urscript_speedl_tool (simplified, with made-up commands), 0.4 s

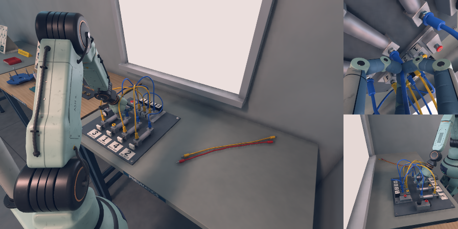R -261 608 832, 18 85 50, 28 -53 80, 2, tips 0 -7 128, 7 7 130, -8 6 130. Base. Camera 693, 0 60 80, 100 1 0

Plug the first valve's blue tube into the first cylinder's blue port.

speedl(in_tool([0.000, -0.001, -0.052, -0.02, 0.01, -0.02]), a=5)
rq_move(214)
set_thumb([0.000, -0.051, 0.018])
set_index([0.060, 0.036, 0.025])
set_middle([-0.058, 0.034, 0.024])
set_base([0.000, 0.000, 0.000])
